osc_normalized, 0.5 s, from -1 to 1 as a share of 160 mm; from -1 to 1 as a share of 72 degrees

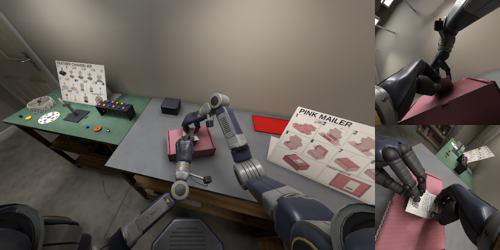R 554 -20 894, 0 1 -100, 20 98 1, 25, tips 15 27 124, 21 66 125, 4 67 125, -12 67 122, -27 69 109. L 480 -21 919, 86 -21 -47, -49 -8 -87, 0, tips 15 -40 124, 21 -51 125, 3 -52 126, -12 -46 121, -27 -49 109. Base. Head 0 47. Camera 111 0 1423, 68 0 -73, 0 -100 0

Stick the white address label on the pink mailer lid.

[0.000, 0.000, 0.000, 0.000, 0.000, 0.000, 0.50, -0.007, 0.008, 0.003, 0.001, 0.008, 0.001, 0.000, 0.000, 0.000, 0.000, 0.000, 0.000, 0.000, 0.000, 0.000, 0.000, 0.000, 0.000, 0.000, 0.000, 0.000, 0.43, 0.004, 0.122, 0.002, -0.001, -0.120, 0.001, -0.001, -0.119, -0.005, -0.001, -0.116, 0.006, -0.002, -0.118, 0.007, 0.000, 0.000, 0.000, 0.000, 0.000]
